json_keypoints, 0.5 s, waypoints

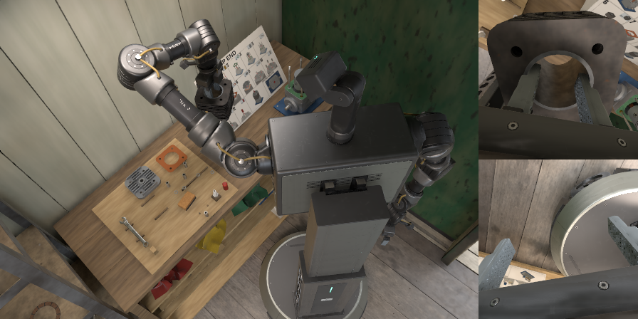R 107 -322 537, 0 0 -100, -97 26 0, 110. L 458 343 1220, 0 -1 -100, 86 -51 1, 41. Base. Camera -521 231 2332, 52 3 -85, -9 -99 -9
{"right": {"points": [107.0, -321.3, 657.5, 169.5, -338.5, 537.4, 43.9, -304.8, 537.6]}, "left": {"points": [457.9, 343.4, 1340.0, 484.5, 327.1, 1220.2, 432.2, 358.4, 1219.8]}, "base": [0.0, 0.0, 0.000]}

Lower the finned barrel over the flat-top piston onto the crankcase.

{"right": {"points": [106.2, -322.1, 657.2, 168.9, -339.1, 537.2, 43.3, -305.4, 537.2]}, "left": {"points": [456.2, 341.7, 1346.7, 495.5, 318.1, 1227.0, 418.3, 364.3, 1226.4]}, "base": [0.0, 0.0, -0.061]}
